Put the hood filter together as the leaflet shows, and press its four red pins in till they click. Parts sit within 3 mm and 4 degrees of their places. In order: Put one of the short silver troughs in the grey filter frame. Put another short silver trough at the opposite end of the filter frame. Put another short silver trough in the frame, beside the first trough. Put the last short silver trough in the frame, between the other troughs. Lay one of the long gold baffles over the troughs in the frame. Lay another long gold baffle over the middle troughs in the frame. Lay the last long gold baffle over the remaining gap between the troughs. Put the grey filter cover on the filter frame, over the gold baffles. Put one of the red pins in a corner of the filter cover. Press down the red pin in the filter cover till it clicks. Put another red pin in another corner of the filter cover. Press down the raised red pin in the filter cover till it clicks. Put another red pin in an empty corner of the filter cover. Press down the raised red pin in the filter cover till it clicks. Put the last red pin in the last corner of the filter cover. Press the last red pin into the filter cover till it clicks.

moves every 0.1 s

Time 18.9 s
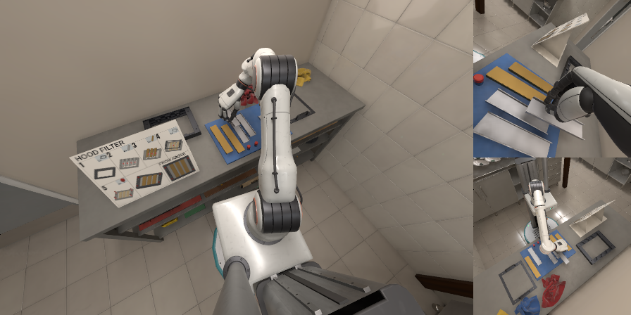C560 R484671421499600502411500454000t521561675i533577678m509579676r486560580l469559572e522558348

R448498497502500501500
R448499497502501502500
R448499497502501502500
R447499497502501502500
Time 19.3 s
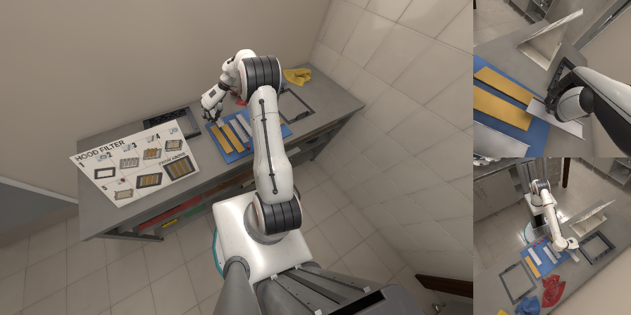C560 R461671420498600504411500455000t521561675i533577678m509579676r486560580l469559572e512559347

R447498497502501502500
R447498497502501502500
R449499497
R448499498502501502500
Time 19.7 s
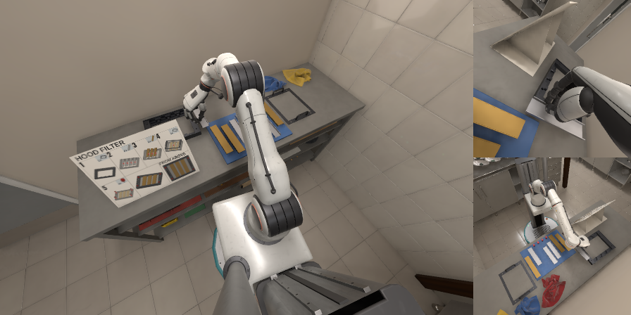C560 R438671419498600505410500456000t521561675i533577678m509579676r486560580l469559572e502562347

R448499498
R451501498
R458508498
R468512499502501502500
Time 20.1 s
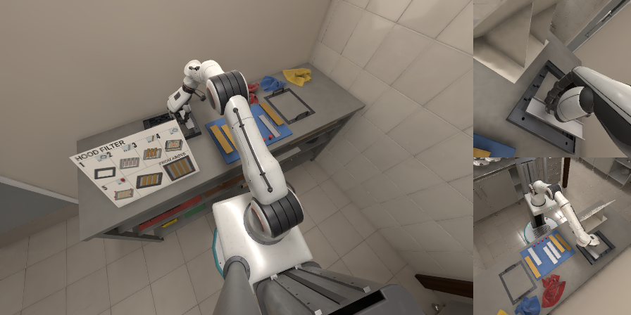C560 R417673417497600506410500457000t521561675i533577678m509579676r486560580l469559572e492569347

R484512499
R497508500
R502505501
R502502500
